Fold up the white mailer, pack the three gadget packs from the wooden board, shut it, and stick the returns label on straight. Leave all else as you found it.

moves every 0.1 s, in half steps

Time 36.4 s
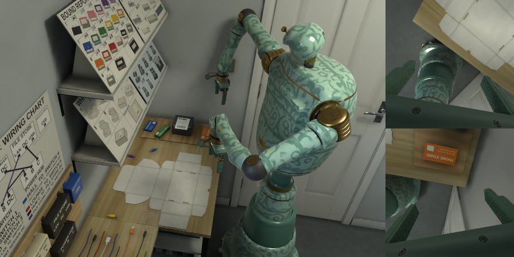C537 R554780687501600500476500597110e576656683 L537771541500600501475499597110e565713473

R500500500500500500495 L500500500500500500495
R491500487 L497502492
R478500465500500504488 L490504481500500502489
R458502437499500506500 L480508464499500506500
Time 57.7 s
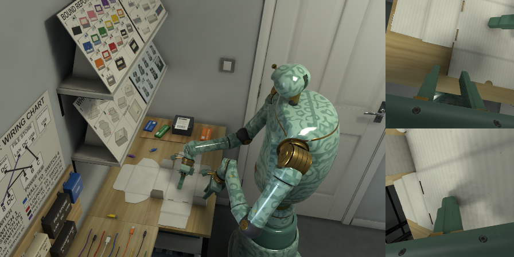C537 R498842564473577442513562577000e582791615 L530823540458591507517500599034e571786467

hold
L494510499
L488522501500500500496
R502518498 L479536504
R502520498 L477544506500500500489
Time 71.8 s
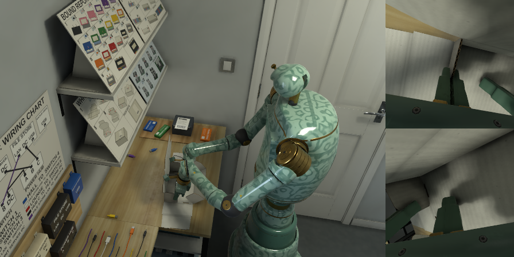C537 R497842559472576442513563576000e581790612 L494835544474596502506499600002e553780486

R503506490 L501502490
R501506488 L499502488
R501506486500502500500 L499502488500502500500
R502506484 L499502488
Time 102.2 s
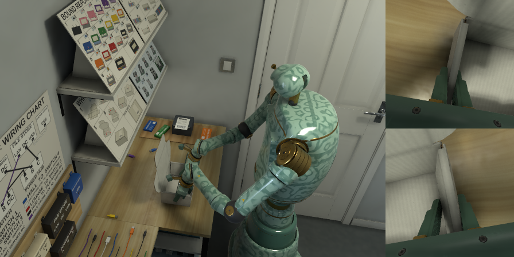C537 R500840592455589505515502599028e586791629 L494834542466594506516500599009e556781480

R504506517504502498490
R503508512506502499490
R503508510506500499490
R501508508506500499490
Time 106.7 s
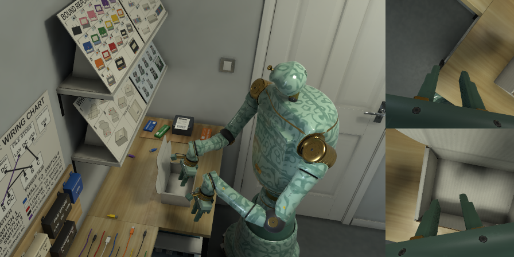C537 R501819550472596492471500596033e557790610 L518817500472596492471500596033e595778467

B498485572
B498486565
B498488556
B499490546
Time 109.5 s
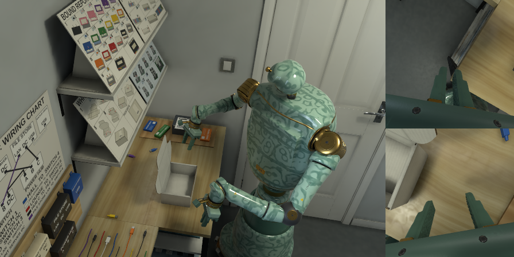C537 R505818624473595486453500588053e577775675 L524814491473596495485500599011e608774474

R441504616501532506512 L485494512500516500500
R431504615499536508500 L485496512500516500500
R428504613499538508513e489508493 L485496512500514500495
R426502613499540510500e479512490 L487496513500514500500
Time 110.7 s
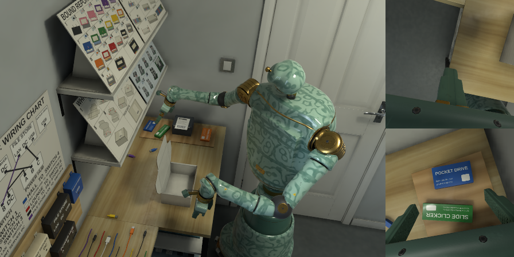C537 R463820690457589511526500597110e559772674 L515812499474597504515500599000e599770478

R493502509
hold
hold
R500500500500502500500
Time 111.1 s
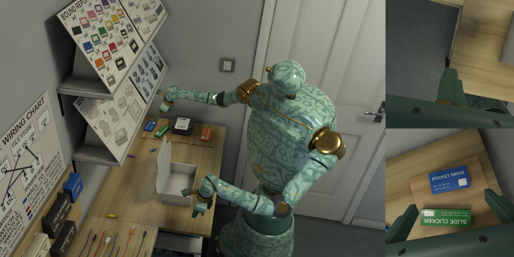C537 R462820691456589512527500596110e558772674 L515812499474597504516500599000e599769478

hold
R494506501
R481516506
R466534515
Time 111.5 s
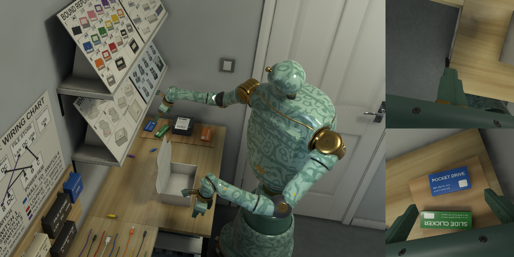C537 R461822692457589513528500596110e556772673 L515812499474597504516500599000e599769478

R452550519
R452564519500502500500
R460568516
R475564511
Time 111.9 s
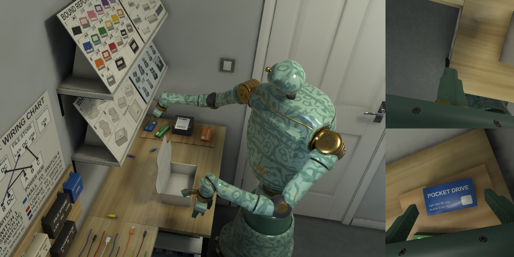C537 R451834695457589513529500596110e542770666 L515812499474597504516500599000e599769478

R487552505
R498534502
R502516500
hold
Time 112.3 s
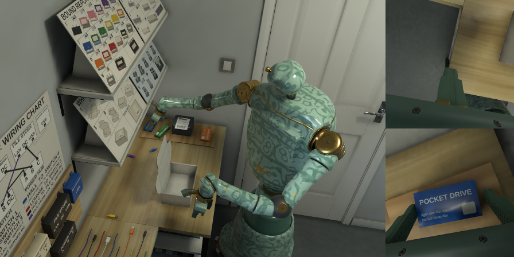C537 R449842696457589513529500596110e536769662 L515812499474597504516500599000e599769478

hold
R500500500500500500489
hold
R500502500
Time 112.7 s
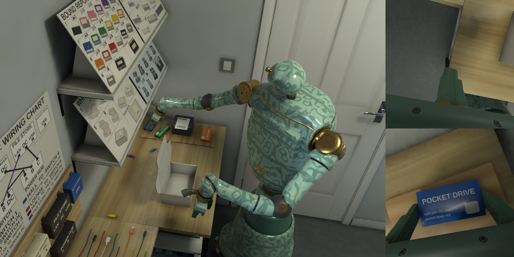C537 R449842696457589513529500596100e536769662 L515812499474597504516500599000e599769478

hold
R500502500500500500490
R500502500500500500490 L500500500
hold
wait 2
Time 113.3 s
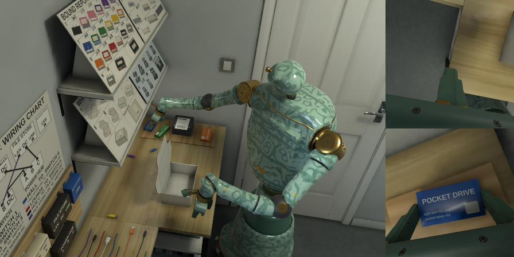C537 R449842696457589513529500596099e536769662 L515812499474597504516500599000e599769478

R500484500
R500464496
R502442480
R506432458
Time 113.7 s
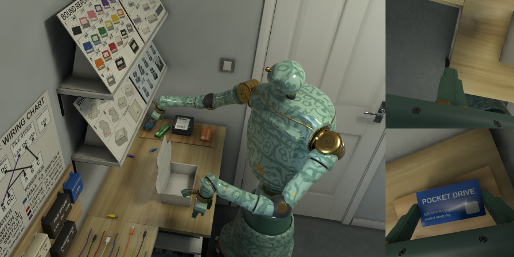C537 R449836694457589513529500596099e540770665 L515812499474597504516500599000e599769478

R510436429
R514444407
R527456398
R543464400498498498500
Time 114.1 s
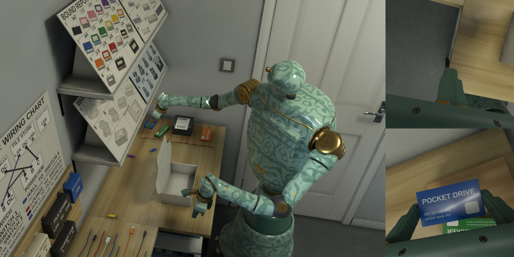C537 R452825680456589514529500596099e549774667 L515812499474597504516500599000e599769478

R563476404498496496500e551532491
R578484408498494496500
R590492409498494496500
R596494410497496494500
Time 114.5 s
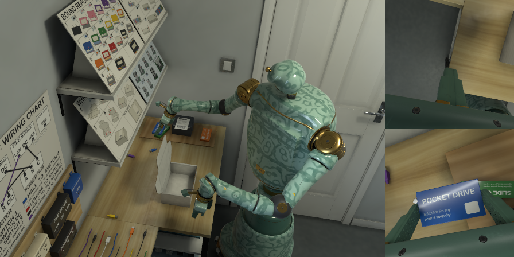C537 R466820660457590512527499596099e562780666 L515812499474597504516500599000e599769478

R598496410497496494500
R598496410499494494500
R598496410499494494500
R594496409497496494500
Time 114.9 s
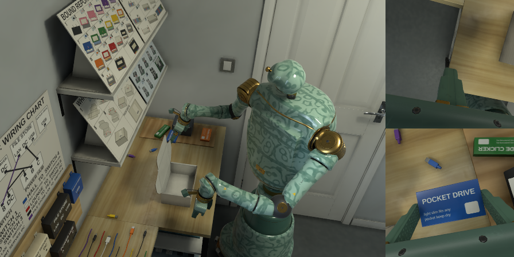C537 R487818642460591510523499597099e575785663 L515812499474597504516500599000e599769478

R583496404497496494500
R569498399499496494500
R548498390498496496500
R528500384498496496500
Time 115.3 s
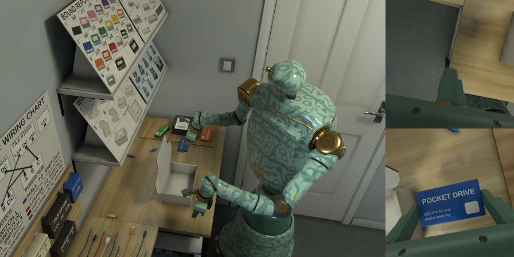C537 R504817619463592508520500598099e579791655 L515812499474597504516500599000e599769478

R509500376
R495500373498498496500
R490500370498496496500
R488500368
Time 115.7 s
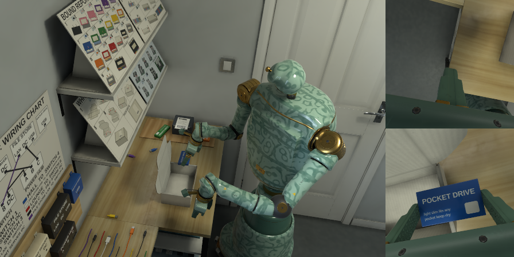C537 R505817596465593507519499598099e572799631 L515812499474597504516500599000e599769478

R488500370498498500500
R489500378498498498500e463496412
R493512419e470494457
R496522463498498500500e482498498
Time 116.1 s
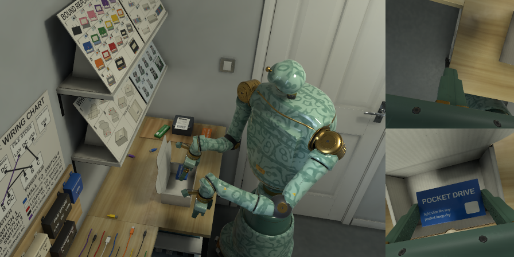C537 R502818569467594507517499599099e565799613 L515812499474597504516500599000e599769478

R499518492
hold
hold
R502500502
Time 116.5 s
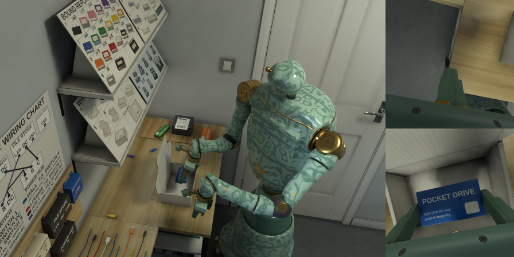C537 R502821567466594506516500599099e564799614 L515812499474597504516500599000e599769478

R500504502
R500516500
R498532498
R498554498500498500500
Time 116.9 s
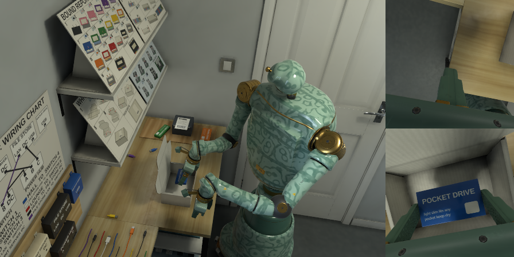C537 R502823567466594506516500599099e563799616 L515812499474597504516500599000e599769478

R496570496
R496568498e482494536
R498556498
R500540498
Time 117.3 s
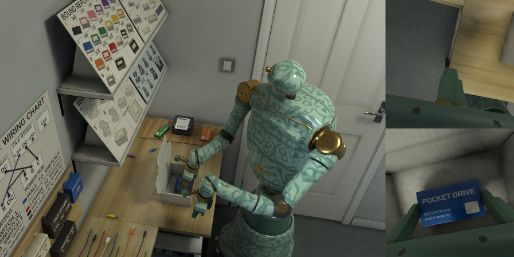C537 R501837567466594506516499599099e560798622 L515812499474597504516500599000e599769478

R500528500
R500518500
R500512500
hold
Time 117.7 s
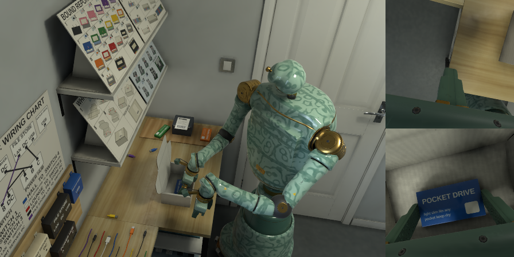C537 R501842566465594506516500599099e559797624 L515812499474597504516500599000e599769478

hold
hold
hold
R500500500500500500500
hold
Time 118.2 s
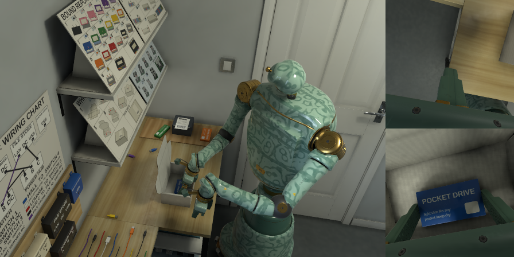C537 R501842566465593506516500599099e560797624 L515812499474597504516500599000e599769478

hold
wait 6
R500502500
R500506500500500498511
hold
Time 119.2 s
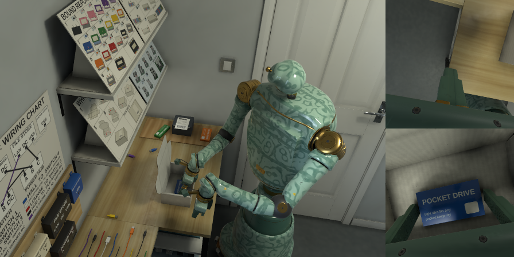C537 R501843566465594506516500599110e560797624 L515812499474597504516500599000e599769478

R500504500
R502472500
R506430501
R512406505500496498500
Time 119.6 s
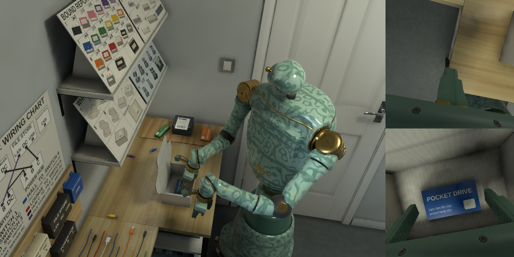C537 R501833566466594505515500599110e561798622 L515812499474597504516500599000e599769478

R514404516502492496497e522506468
R520422540505484494500e523506490
R525446569507474493494
R534472598509464489500
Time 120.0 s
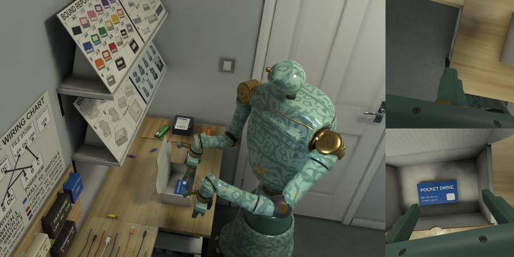C537 R506819577469595503500497600103e567799620 L515812499474597504516500599000e599769478

R538490617511456487497e534494592
R541500625512452485500e531480620
R541500627512450485496e532466630
R543500627512450485500e537454629
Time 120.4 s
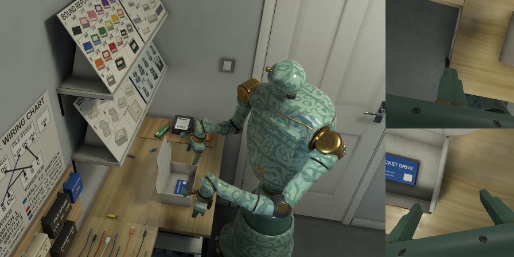C537 R514819603478598501466491593096e574796644 L515812499474597504516500599000e599769478

R543500627512450483496e546446620
R543500629512450483500e555440602
R541500627512450485497e564440583
R543502629512450485500e569442566
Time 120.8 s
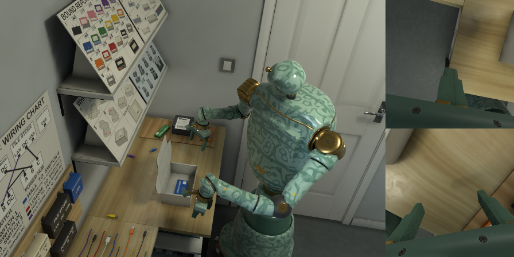C537 R521819626487599502437490577089e585784665 L515812499474597504516500599000e599769478

R541500629512450485496e569446548
R541500629514450485500e567452533
R541500629514452485495e562458523
R541500629512452485500e555464514
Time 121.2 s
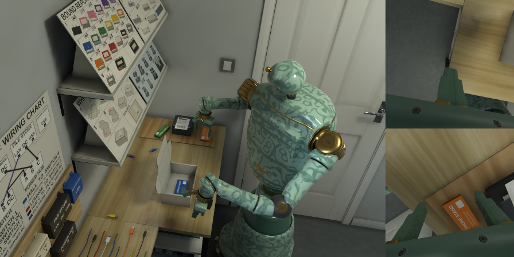C537 R530819656497600507411494545080e599774673 L515812499474597504516500599000e599769478

R540500631512452485500e549468509
R536500614511456487500e538476504
R529500588509468491500e526484501
R517498552507480495500e514492499
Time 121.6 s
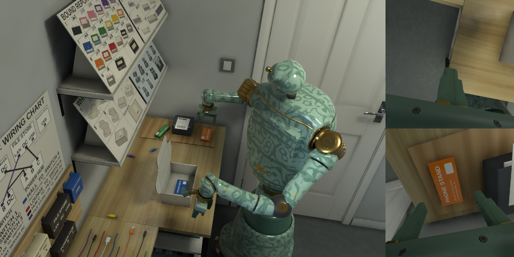C537 R537819678502599513402500518080e607768674 L515812499474597504516500599000e599769478

R508500523
hold
hold
hold
hold
